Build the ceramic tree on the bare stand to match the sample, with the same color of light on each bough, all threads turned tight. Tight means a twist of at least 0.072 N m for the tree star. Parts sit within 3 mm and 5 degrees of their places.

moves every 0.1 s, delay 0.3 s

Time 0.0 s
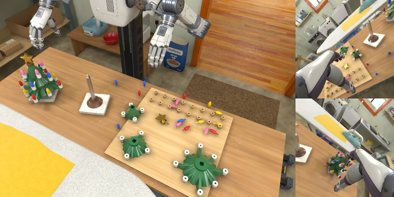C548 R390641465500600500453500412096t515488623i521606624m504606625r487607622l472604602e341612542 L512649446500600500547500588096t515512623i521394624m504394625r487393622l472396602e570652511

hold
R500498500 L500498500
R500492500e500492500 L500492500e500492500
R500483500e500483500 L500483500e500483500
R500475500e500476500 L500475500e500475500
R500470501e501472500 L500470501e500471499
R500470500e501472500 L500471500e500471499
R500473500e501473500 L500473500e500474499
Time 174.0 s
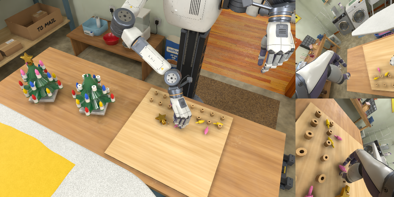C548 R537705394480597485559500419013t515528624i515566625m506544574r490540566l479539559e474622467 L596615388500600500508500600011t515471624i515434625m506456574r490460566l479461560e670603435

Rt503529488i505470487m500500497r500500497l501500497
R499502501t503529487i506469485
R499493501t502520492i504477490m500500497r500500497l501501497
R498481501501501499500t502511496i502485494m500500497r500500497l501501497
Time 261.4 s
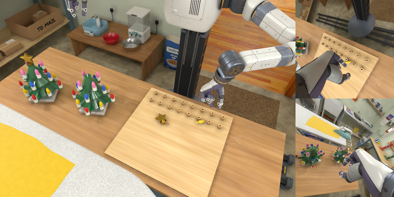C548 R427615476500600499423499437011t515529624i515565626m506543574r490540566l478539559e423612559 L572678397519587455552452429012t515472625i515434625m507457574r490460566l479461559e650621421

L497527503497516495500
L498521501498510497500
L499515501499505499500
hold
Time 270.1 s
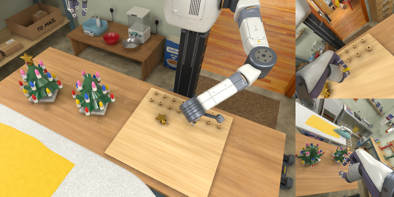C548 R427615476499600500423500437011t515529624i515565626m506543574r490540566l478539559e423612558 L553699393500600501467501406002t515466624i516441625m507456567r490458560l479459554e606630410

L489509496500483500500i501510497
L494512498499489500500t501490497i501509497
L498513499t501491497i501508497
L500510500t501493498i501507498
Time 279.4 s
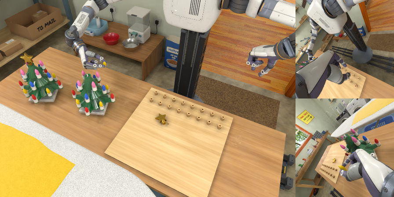C548 R444670457596521480476524406003t516534624i516559626m507544565r490542558l478541553e431638566 L605635406500600500542500409011t515471624i515435625m506457574r490460566l478461560e669607434

R468527477486514496500t500502500i500497499m500499504r500499503l501499503e525539462
R481526483489511498500i500498499m500500504r500499503e522530469
R492522491494507499500m500500503r500499503l501499503
R498516496t500502499m500500503r500500503
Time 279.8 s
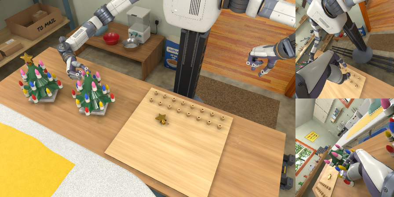C548 R426678447592507461460508409004t515533624i516560626m507544566r490542559l478541553e439656553 L605635406500600500542500409011t515471624i515435625m506457574r490460566l478461560e669607434

Rl500500502
Ri500498500
R501500500500500500500t500503499m500500501r500500501
Rt501506499i501495499m499500500
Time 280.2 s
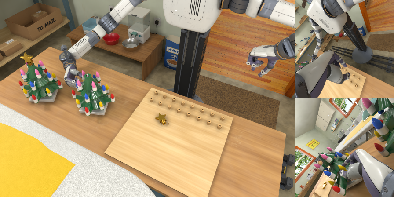C548 R422686443588502453453502412004t515533625i516560626m507544570r491541562l479539557e445664544 L605636406500600500542500409011t515471624i515435625m506457574r490460566l478461560e669607434

Rt501504499i501496498m500500499r499500499l500500499
R500502500t500503500
R500506500i500497499m500500499
R500509500t500504499i500496499
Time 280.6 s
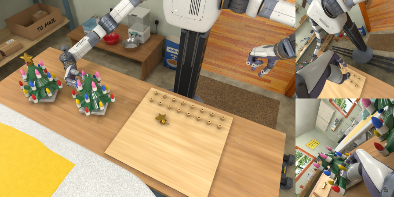C548 R422686443588502453453502412003t516534624i516560626m506544571r490541564l479540557e445665544 L605635406500600500542500409011t515471624i515435625m506457574r490460566l478461560e669607434

R500510500t501508498i501493499m500500499r500500499l501500499
R500510500t501505498i501495499m500500498r500500498l501501498
R500510500t500504499
R500507500t500503499i500496499
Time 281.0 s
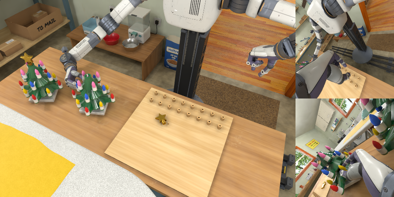C548 R422688443588502453453502412003t515533625i516560625m506544570r490541562l478540557e446665543 L605635406500600500542500409011t515471624i515435625m506457574r490460566l478461560e669607434

Rt500503499i500497499m500500501r500500501l500499501
Rt500502499i500498499r500500502l500499502
Rm500500502
Rt500502500m500500502r500500502
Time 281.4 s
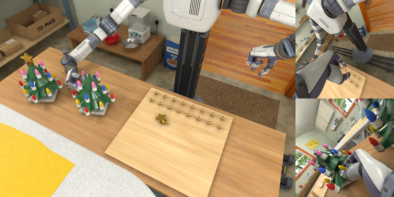C548 R422692443588502453453502412004t515533624i516559626m506544569r490541561l479541555e446666541 L605635405500600500542500409011t515471624i515435625m506457574r490460566l478461560e669607434

Rt500501500i500499500m500500501r500500501
Rt500501500i500500501m500500499r500500499l500500499
Rt500498500i500502500
Rt500496500i499504500
Rt500489500i499511499m500500501r500500501l500500501
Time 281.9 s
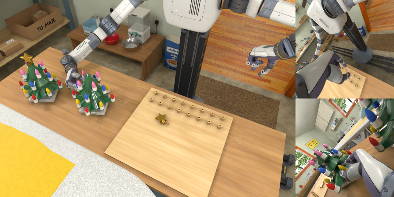C548 R422692443588502453453502412004t515533625i516560626m507544571r490541563l478540557e446666541 L605635406500600500542500409011t515471624i515435625m506457574r490460566l478461560e669607434

Rt500489500i500513500m500500502r500500502
Rl501499502
Ri500504500m500500502r500500502l501500502
Rm500500502r500500502
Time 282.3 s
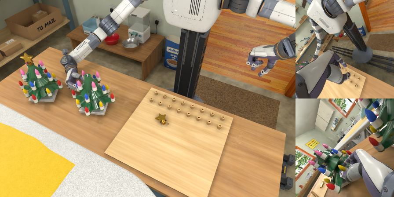C548 R422692443588502453453502412011t515528625i515564626m507544570r490541562l478540556e446666541 L605635406500600500542500409011t515471624i515435625m506457574r490460566l478461560e669607434

Rm500500502r500500502l500500502
hold
hold
R500494500
R500483500
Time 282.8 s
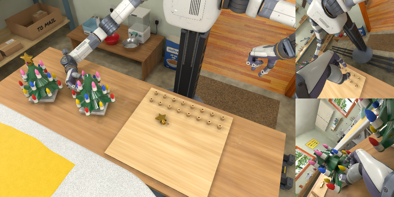C548 R422692443588502453453502412024t515520624i515574626m507544574r490541565l478539559e446666541 L605635406500600500542500409011t515471624i515435625m506457574r490460566l478461560e669607434

R500467500501502501500
R500451500504504504500
R503440499507506507500e481473545
R507434497509508508500e476462544
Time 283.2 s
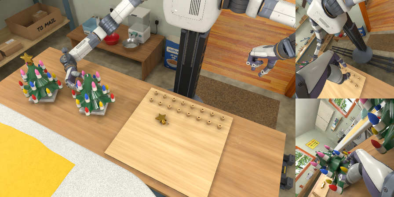C548 R422688443588502453453502412024t515520624i515574626m507544574r490541566l478539560e446665542 L605636405500600500542500409011t515471624i515435625m506457574r490460566l478461560e669607434

R516437493509508508500e475455537
R524441488509508508500e474448527
R532451484509508508500e475446517
R537461482508508507500e478447508
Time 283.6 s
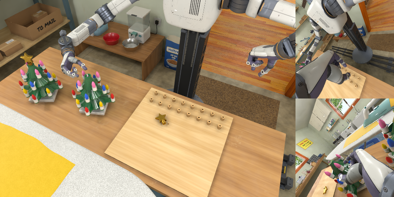C548 R423666442583514446445506417024t515520624i515574626m507544574r490541566l478539560e440656557 L605635406500600500542500409011t515471624i515435625m506457574r490460566l478461560e669607434

R539473483507507506500
R537482484506506505500
R534491486506505505500
R532496487505504504500e494490486
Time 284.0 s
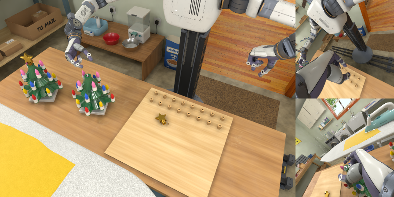C548 R435649436575529440436509424024t515520625i515574626m507544574r490541566l478539560e430637565 L605635406500600500542500409011t515471624i515435625m506457574r490460566l478461560e669607434

R534499486505505504500e497502481
R543503482507506505500e500518472
R551507478508507507500
R555511476508508508500
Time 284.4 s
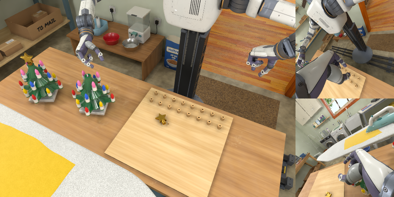C548 R449645431569538438431509428024t515520625i515574626m507544574r490541566l478539560e426626561 L605636406500600500542500409011t515471624i515435625m506457574r490460566l478461560e669607434

R555515476508508508500
R555520477508508507500
R555523478508508507500e526535439
R554527479508508508500e530530441
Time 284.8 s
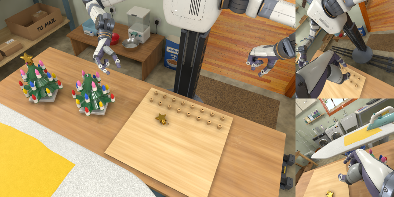C548 R468649423559550437424510436024t515520624i515574626m507544574r490541566l478539560e427636548 L605635406500600500542500409011t515471624i515435625m506457574r490460566l478461560e669607434

R553530480508508508500e536527442
R552534480508507508500e540526446
R548537482508507507500e543523452
R546541483509507508500e545520457
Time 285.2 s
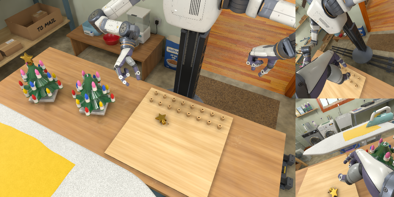C548 R488658414548562437417508445024t515520625i515574626m507544574r490541566l478539560e437650525 L605635406500600500542500409011t515471624i515435625m506457574r490460566l478461560e669607434

R543544484509508508500e546518462
R539549486509508508500e546516469
R533551488508508507500e542515476
R523550491507507507500e536512484
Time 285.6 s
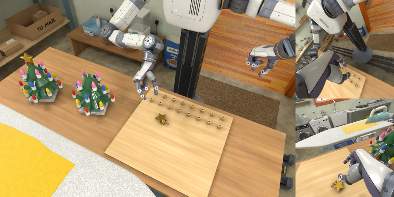C548 R506673407535573441411505454024t515520625i515574626m507544574r490541566l478539560e453659506 L605635405500600500542500409011t515471624i515435625m506457574r490460566l478461560e669607434

R514544495506505506500e528510490
R506534498504503504500e518508497
R502523500502502501500e509506500
R500512500501501500500
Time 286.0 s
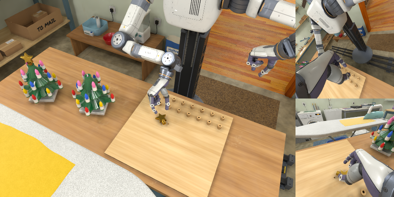C548 R517693403522581446407501463024t515520625i515574626m507544574r490541566l478539560e469665496 L605636405500600500542500409011t515471624i515435625m506457574r490460566l478461560e669607434

hold
hold
R500500500
hold
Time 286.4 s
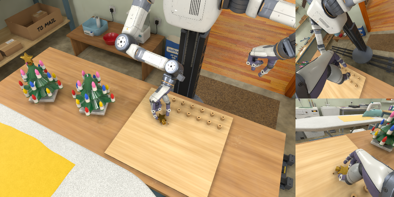C548 R518701403519583448406500466024t515520625i515574626m507544574r490541566l478539560e474667495 L605636406500600500542500409011t515471624i515435625m506457574r490460566l478461560e669607434

R500503500
R500509500
R501513500
R500513500
R500509500
hold
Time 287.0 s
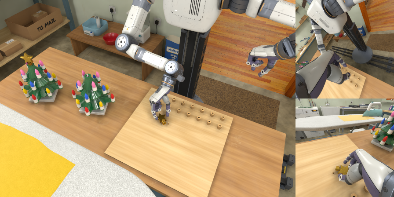C548 R518702403519583448406500466024t515520625i515574626m507544574r490541566l478539560e474668495 L605635406500600500542500409011t515471624i515435625m506457574r490460566l478461560e669607434

hold
Rt499505500i500494500
hold
Rt499505500i500494500
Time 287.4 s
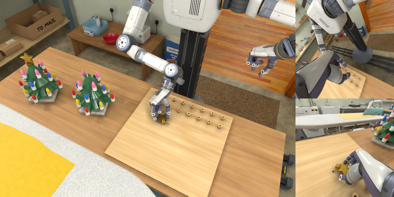C548 R518706403519583448406500466024t516520624i515574626m507544574r490541566l478539560e475669496 L605635406500600500542500409011t515471624i515435625m506457574r490460566l478461560e669607434

Rt499505500i500493500
Rt499505500i500494500
Rt499505500i500493500
Rt499502499i500496499
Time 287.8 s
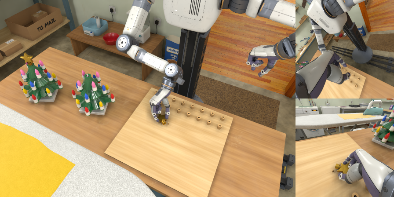C548 R518706403519583448406500466018t516524625i515569626m507544574r490541566l478539560e475669496 L605635406500600500542500409011t515471624i515435625m506457574r490460566l478461560e669607434

Rt500509498i501490497m500500499r500500499l501500499
Rt501515495i503484494m500500497r500500497l501500497
Rt501519495i503482494
Rm500500497r500500497l501500497
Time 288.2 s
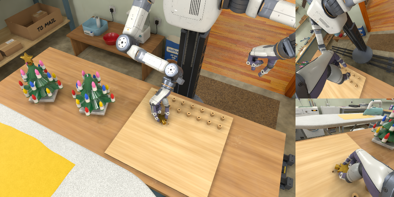C548 R518705403519583448406500466014t516526625i515565626m507544574r490541566l478539560e475669496 L605635406500600500542500409011t515471624i515435625m506457574r490460566l478461560e669607434

Rm500500497r500500497l501501497
R500499500m500500497
R500489500m500500497r500500497l500500498
R499479500500499501500m500500497l500500498
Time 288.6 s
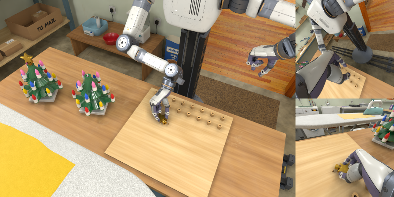C548 R518706403519583448406500466012t516527624i516564625m507544570r490540562l479539556e475669496 L605635406500600500542500409011t515471624i515435625m506457574r490460566l478461560e669607434

R497474500501496506500t501513497i501488497m500500497r500501497l500500498e491488492
R493477501504492511500t500509498i500492498m500500497l500501498e487484490
R488477502505489514500t501508498e482480491
R483476504506488515500m500501498r500501499l500501499e478480494
